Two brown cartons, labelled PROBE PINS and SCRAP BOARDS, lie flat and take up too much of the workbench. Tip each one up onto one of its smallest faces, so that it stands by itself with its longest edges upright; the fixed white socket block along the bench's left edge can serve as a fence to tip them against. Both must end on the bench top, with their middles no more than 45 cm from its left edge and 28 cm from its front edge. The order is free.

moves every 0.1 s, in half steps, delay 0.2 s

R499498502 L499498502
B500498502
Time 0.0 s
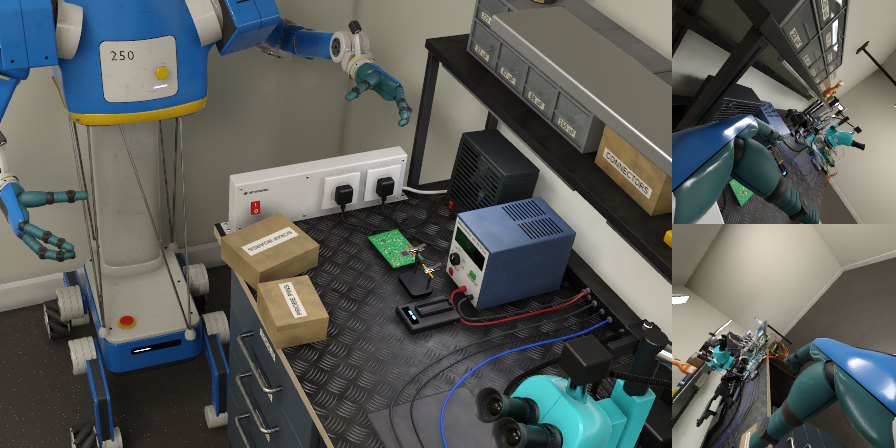C537 R406746568600507498497525403096t515488623i521606624m504606625e327783654 L540738666474507404405479524096t515512623i521394624m504394625e487760784

B502494509
B503488517
B505482526
B507476534
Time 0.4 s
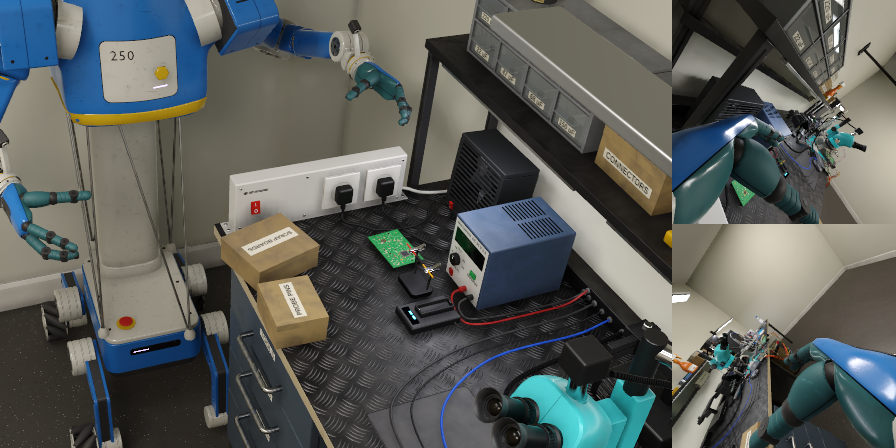C537 R409746567600508501499525403096t515488623i521606624m504606625e326783651 L540738669476507403405479522096t515512623i521394624m504394625e483760784

B509470542
B510465550
B512461556
B513457563
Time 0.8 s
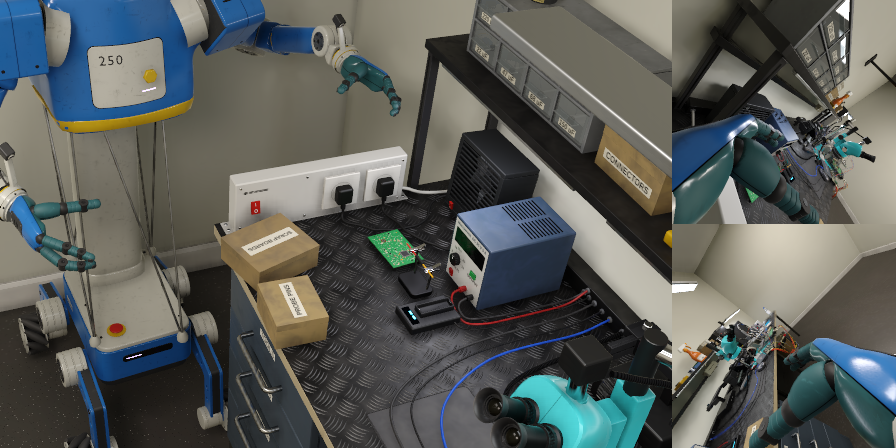C537 R417746560599507514511525404096t515488623i521606624m504606625e325783633 L534738677489507401403479510096t515512623i521394624m504394625e463760785

B515454568
B516450572
B517447576
B517447578
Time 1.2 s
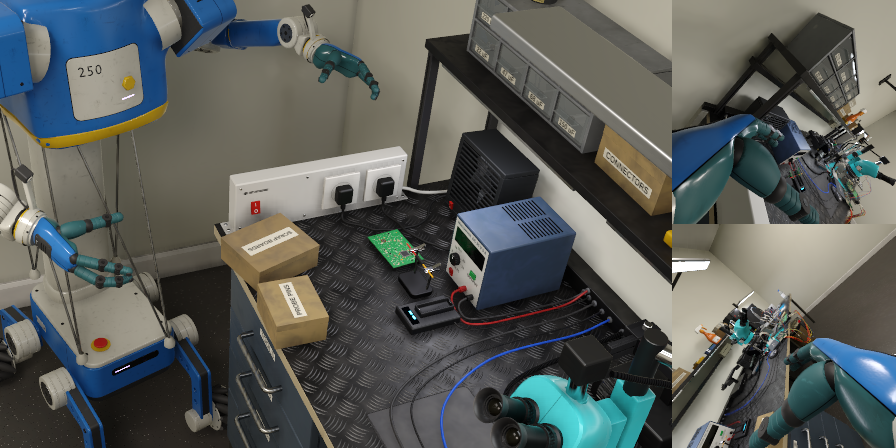C537 R433746552594507534531525408096t515488623i521606624m504606625e327783605 L523738691509507401403479489096t515512623i521394624m504394625e432760782

B518445581
B518445580
B519444581
B518446580
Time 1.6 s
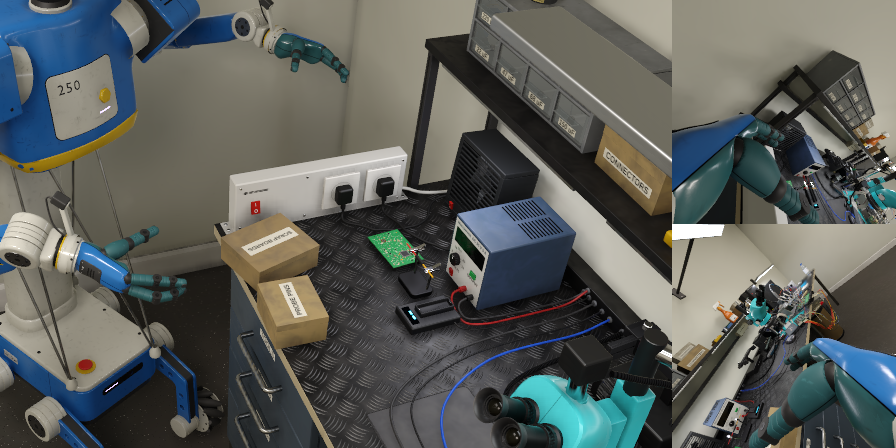C537 R453746546583507555552525419096t515488623i521606624m504606625e338783572 L506738703533507406408479466096t515512623i521394624m504394625e396760769

B517447578
B517449574
B516451571
B514455565
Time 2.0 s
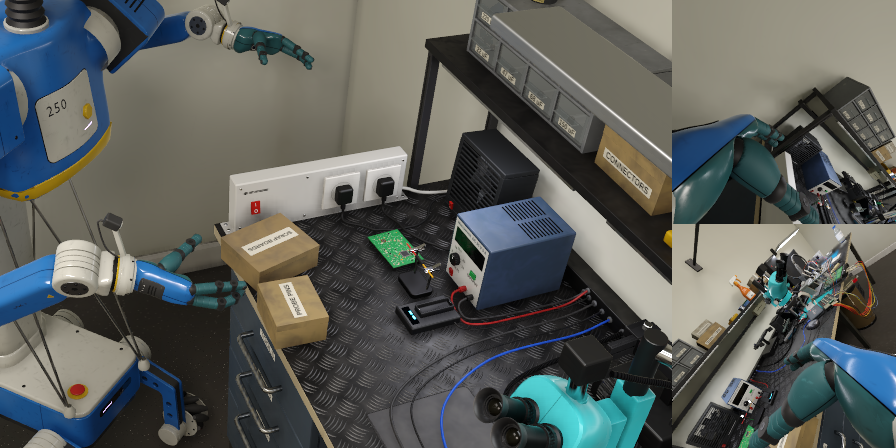C537 R473746546567507574570525433096t515488623i521606624m504606625e356783544 L488737711555507416419479445096t515512623i521394624m504394625e365760749

B513458560
B511463553
B509468547
B508474539
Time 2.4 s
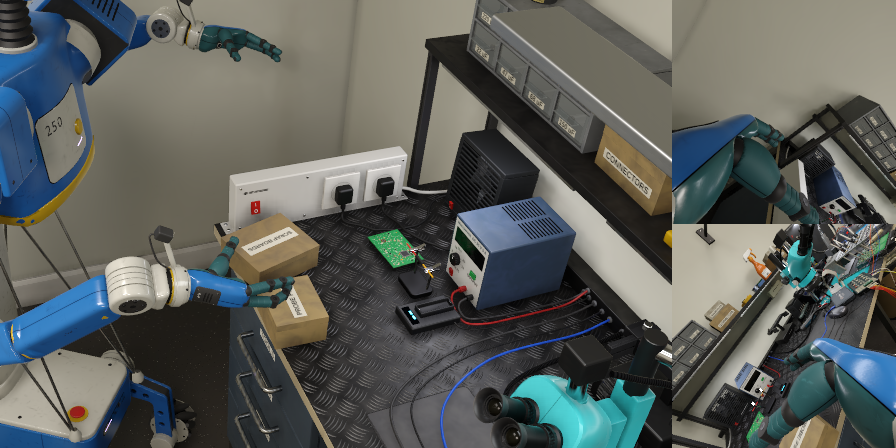C537 R489746548552507585581525448096t515488623i521606624m504606625e374783525 L473737713569508428431479431096t515512623i521394624m504394625e345760729

L499500506 B507478532
B504484523
B502490514
hold
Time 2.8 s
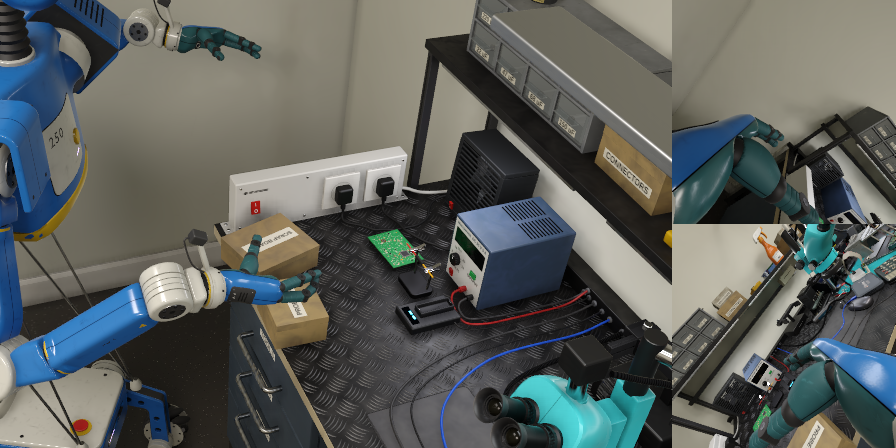C537 R498746551544507590586525456096t515488623i521606624m504606625e385783517 L465737714576508435438479425096t515512623i521394624m504394625e336760716

hold
hold
hold
hold
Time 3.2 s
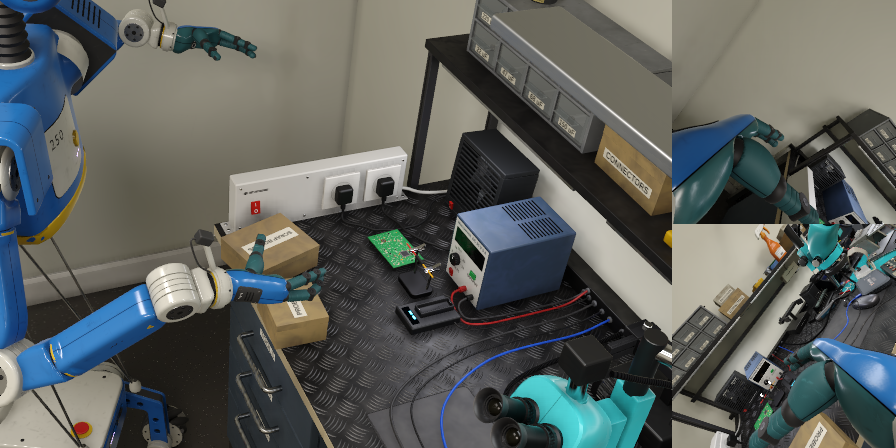C537 R498746552543507590587525457096t515488623i521606624m504606625e386783516 L464738715577507436439479424096t515512623i521394624m504394625e335760715

hold
Rt500499500i500502500
Rt500493497i500508496m500504498
Rt500485492i500515491m500513492
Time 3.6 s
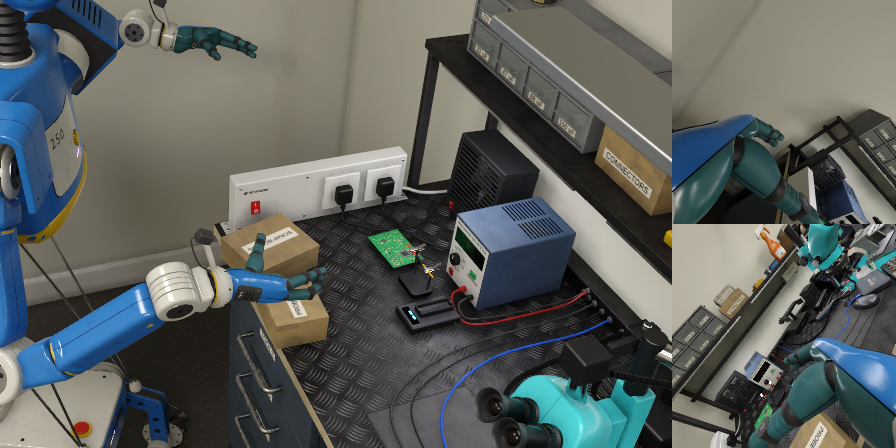C537 R498746552543507590587525457096t515488623i521606624m504606625e386783516 L464737714576508436438479424096t515512623i521394624m504394625e335760715

Rt501480487i500521485m500520487
Rt500483486i500518487m500519486
Rt503489490i500512489m500512490
Rt500496495i500505494
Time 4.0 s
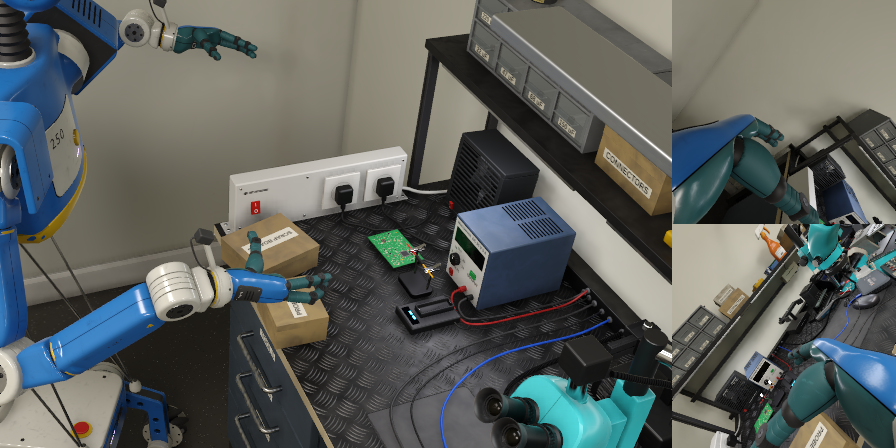C537 R498746552543507590587525457096t515468611i521625613m504625613e386783516 L464738714576507436438479424096t515512623i521394624m504394625e335760715

hold
hold
R498500503493498501500t499507507i500488510m500488510
R500502509484494500500t500512510
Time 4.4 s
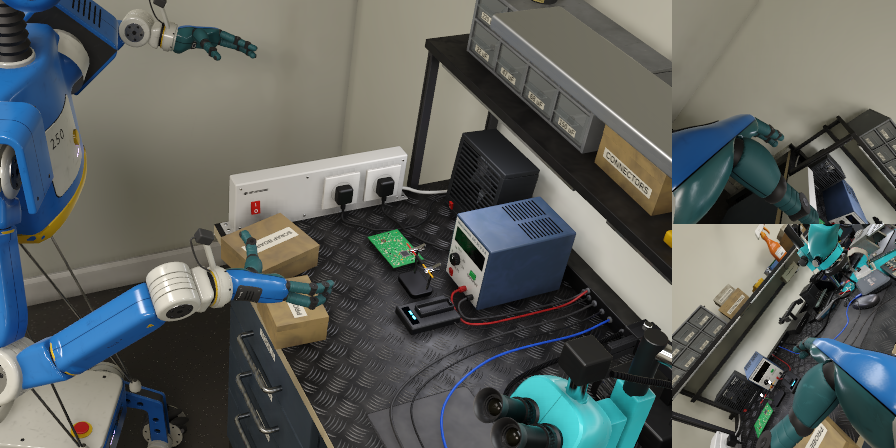C537 R498746552543507590587525457096t516464606i521629607m504630608e386783516 L464738715576507436439479424096t515512623i521394624m504394625e335760715

R501506514469488498500m500489508
R501510519455484498500i500498501m500499500
R501512523448482498500t500502500i500494502m500497500
R501512526446480497500t500495497i500499501m500499501
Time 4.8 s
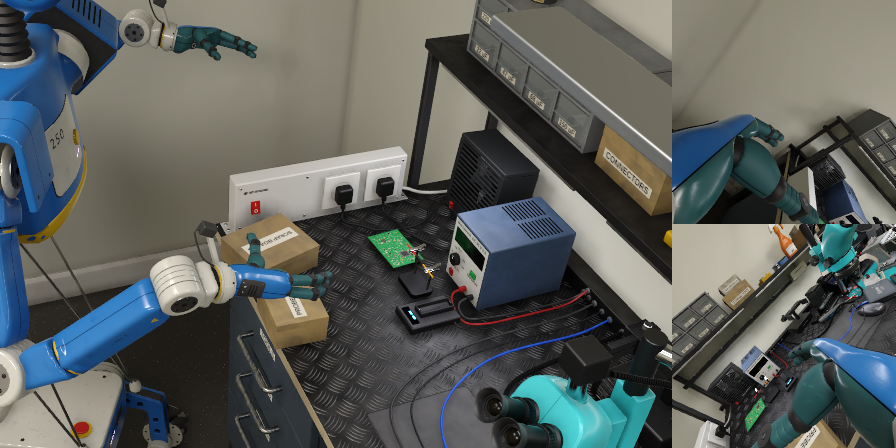C537 R498749555536525590590516459096t516475616i521618617m504618618e389779510 L464738715577507436439479424096t515512623i521394624m504394625e335760715

R502514529445480499500t500498499
R502516529445480499500
R501514531445480499500
R501516531444480498500t499502501
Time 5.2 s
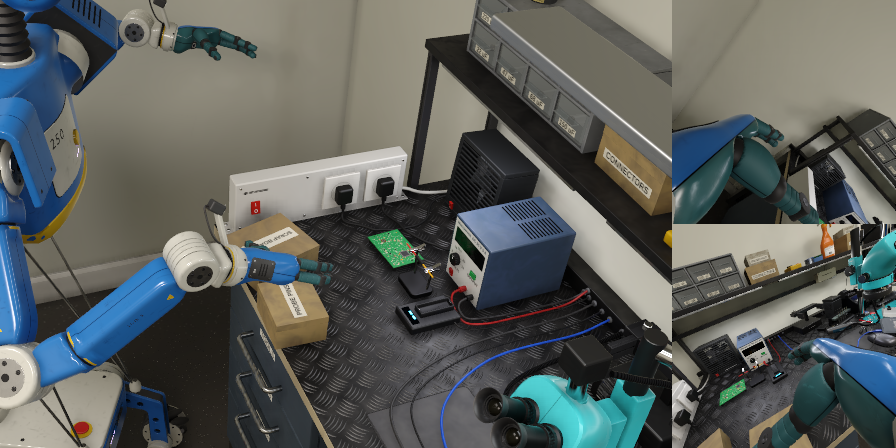C537 R499753560525558577595501469096t516474615i521617618m504618619e398770502 L464738714577507436439479424096t515512623i521394624m504394625e335760715

R501516531444480498500t500506503i500495502m500497501
R498516531445480499500t500517507i500487505m500493502
R500516532445478499500t500501501i500501500m500501500
R499516534446478497500i500505497m500503499
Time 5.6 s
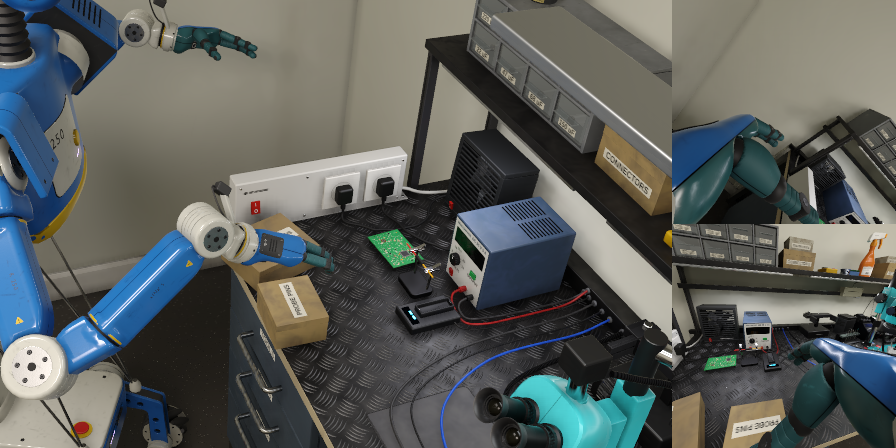C537 R499758566516584551598491485096t515481618i521612620m504614620e409760499 L464738714577508436439479424096t515512623i521394624m504394625e335760715

R499518534446480497500t500492497
R497518533444480498500
R499520534444480498500i500501500
R498520531448480498500
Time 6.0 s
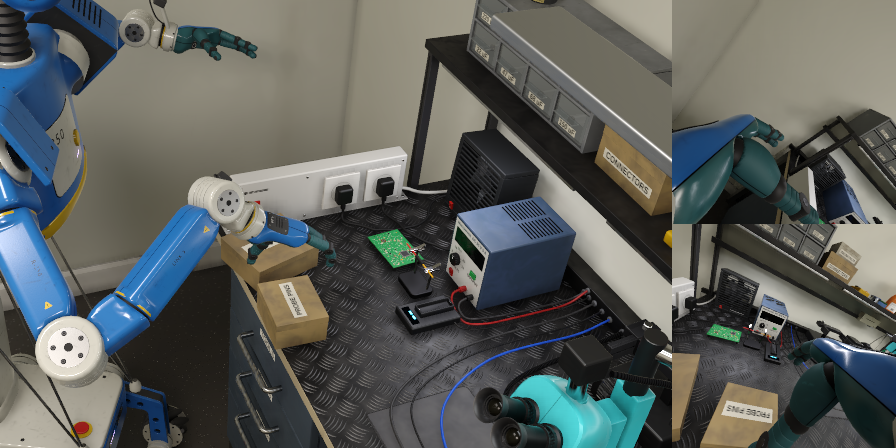C537 R499763571512598517599488504096t515477617i521616617m504617619e422753501 L464738714577508436439479424096t515512623i521394624m504394625e335760715

R498520531451482498500
R498516529454484500500
R497516526459486500500
R496516523462486499500
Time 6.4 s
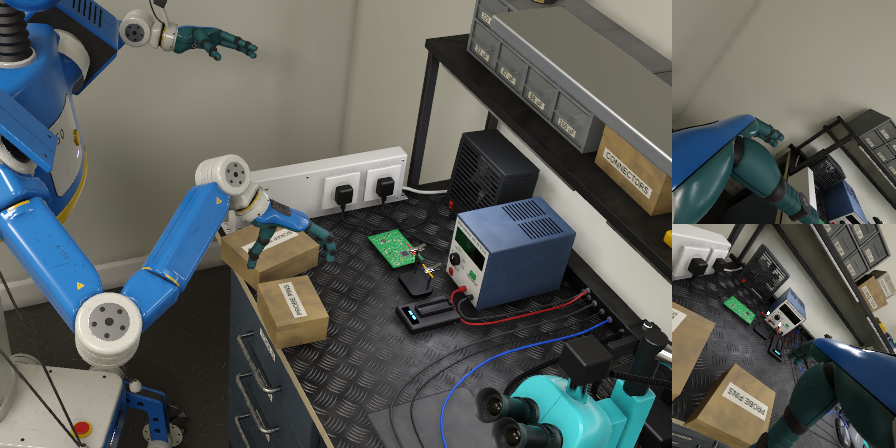C537 R499768576512598483597491520096t515477617i521617618m504617619e433748508 L464738715577508436439479424096t515512623i521394624m504394625e335760715

R497514521464486498500
R498512520467488497500
R497510514475490500500
R498506508484494500500
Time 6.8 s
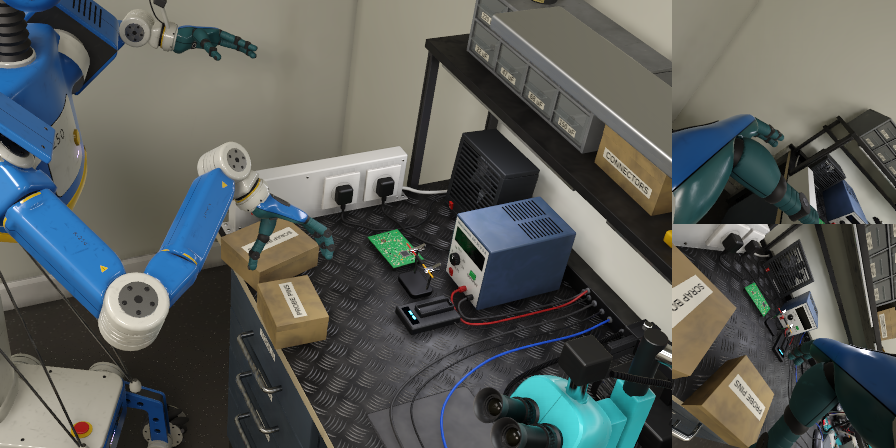C537 R499771580516590459595497531096t515477617i521617618m504617619e440745515 L464738715577507436439479424096t515512623i521394624m504394625e335760715

hold
hold
hold
R497498498
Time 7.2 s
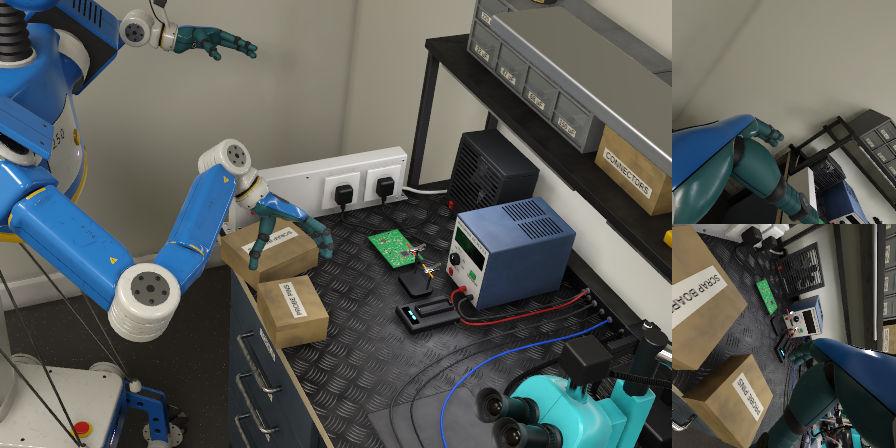C537 R499772581517587453594500534096t515477617i521617618m504617619e442744517 L464738715577507436439479424096t515512623i521394624m504394625e335760715

hold
R497496498
R497496498
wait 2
R496514503
R493534508
R492560509
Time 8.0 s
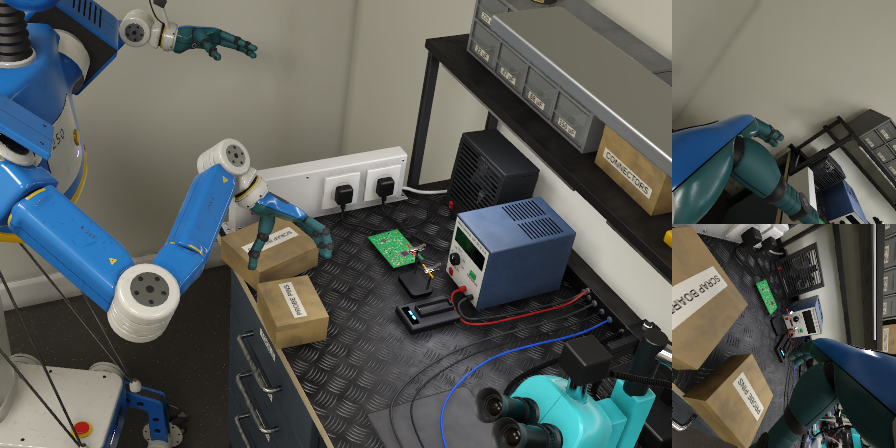C537 R499772581517587453594500534096t515477617i521617618m504617619e442745517 L464738715576507436439479424096t515512623i521394624m504394625e335760715

R495576509498500499500
R499572497e485524498
R502556485
R504538481
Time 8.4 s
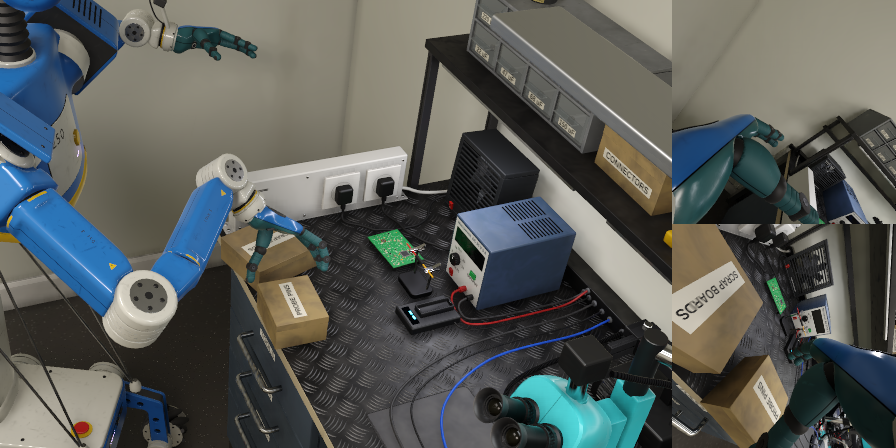C537 R498785583517586452594500534096t515477617i521617618m504617619e439750519 L464738715577507436439479424096t515512623i521394624m504394625e335760715

R502522485
R500508491
R499502497
hold
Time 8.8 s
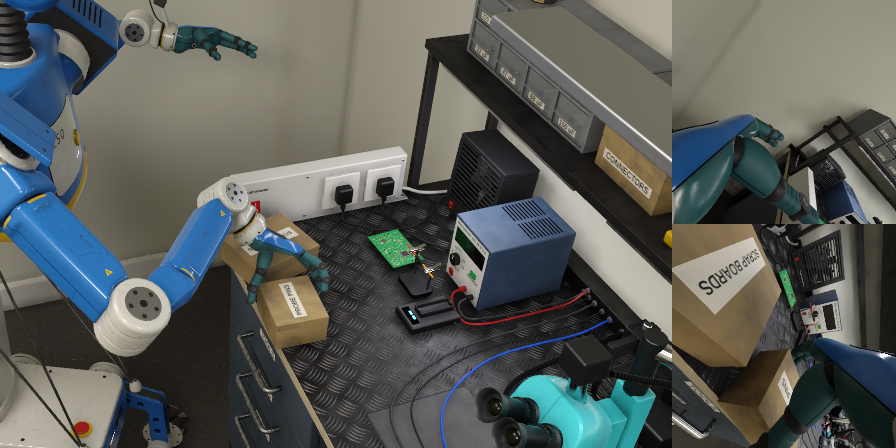C537 R499793580517586452594500534096t515477617i521617618m504617619e437752517 L464738715576507436438479424096t515512623i521394624m504394625e335760715

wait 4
R499496497
hold
hold
R498496499
hold
hold
Rt500506503i500495503m500495503
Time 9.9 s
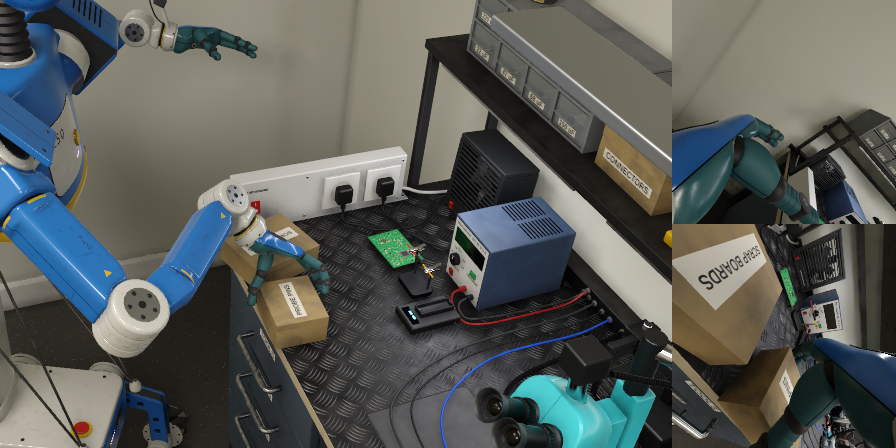C537 R499793580517586452594500534096t515477617i521617618m504617619e437752517 L464738715576507436439479424096t515512623i521394624m504394625e335760715

hold
Ri500495503m500495503
Rt500502501i500495503m500495503
Ri500495503m500496503
Rt500501501i500497502m500495503
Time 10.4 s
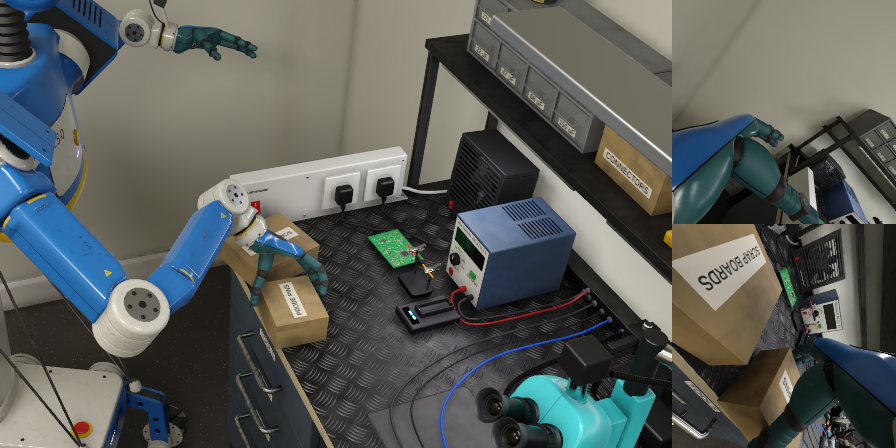C537 R499793580517586452594500534096t515482620i521612621m504612622e437752517 L464738715576507436439479424096t515512623i521394624m504394625e335760715

Rt500504503i500500499m500495502
Rm500494501
Rt500507502i500500499m500495500
Rt500502501i500501500m500495500
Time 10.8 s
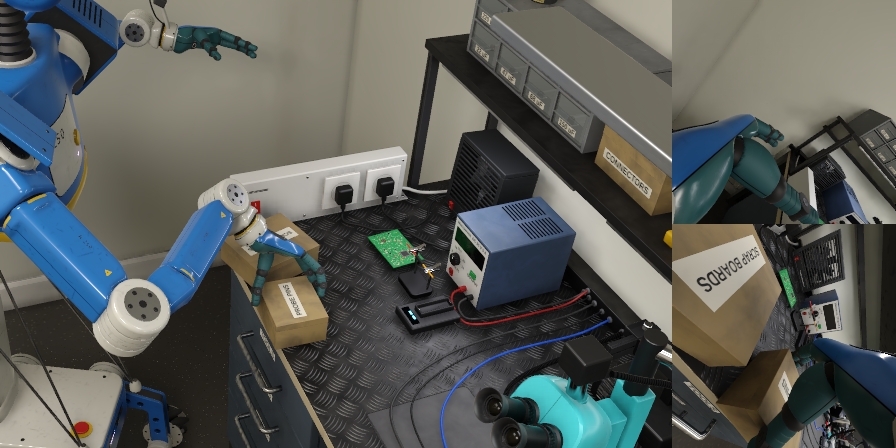C537 R499793580517586452594500534096t515484621i521610622m504606625e437752517 L464738715576507436439479424096t515512623i521394624m504394625e335760715

Rt500508502i500498501m500498500
Rt500524505i500487504m500492501
Rt501542504i499477505m500486501
Rt502544502i499475504m500483501
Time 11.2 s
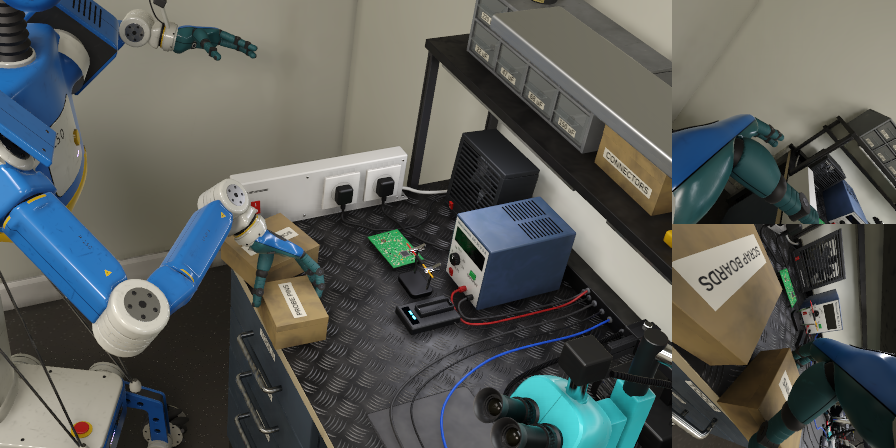C537 R499793580517586452594500534096t515489623i521608622m504603625e437752517 L464738715576507436439479424096t515512623i521394624m504394625e335760715

Rt502545502i500473505m500478500
R501500498t502543501i500474505m500478499
hold
Rm500480499
hold
R499500497501500498500
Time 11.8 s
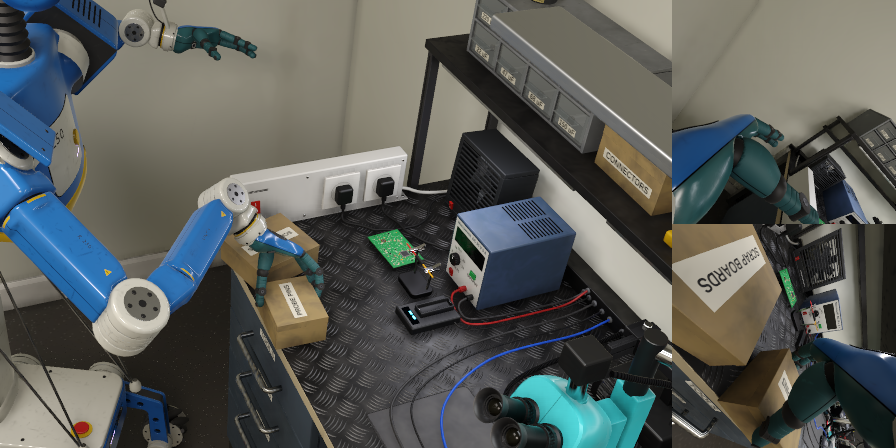C537 R499793580517586453594500533096t514492624i521604624m504602626e437752517 L464738715576507436438479424096t515512623i521394624m504394625e335760715

R502496497506502501500
R509490496510502503500
R530486503514510503500
R548480516517516503500
R560480527517522503500
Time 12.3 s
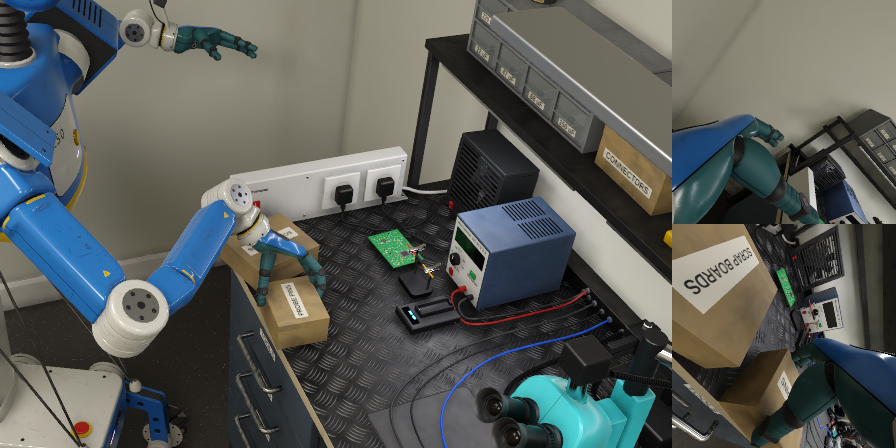C537 R502792580513590457595501530096t515492624i521604624m504602625e438752517 L464738715576508436439479424096t515512623i521394624m504394625e335760715

R565480527517524503500
R561478518524522502500
R552474506531518502500
R533472491535512503500
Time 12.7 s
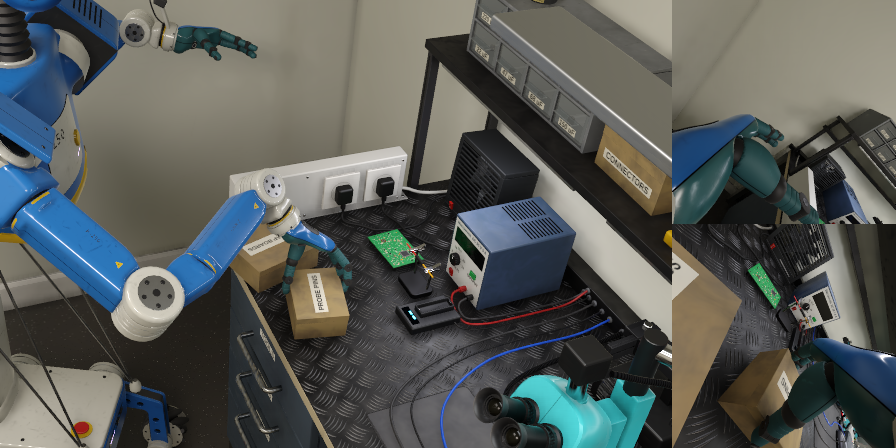C537 R515789586504595469599500515096t515492624i521604624m504602625e443751527 L464738715576508436439479424096t515512623i521394624m504394625e335760715

R519472479537508503500e486500472
R510474469540504502500
R505476466540502502500
R502480464540500502500
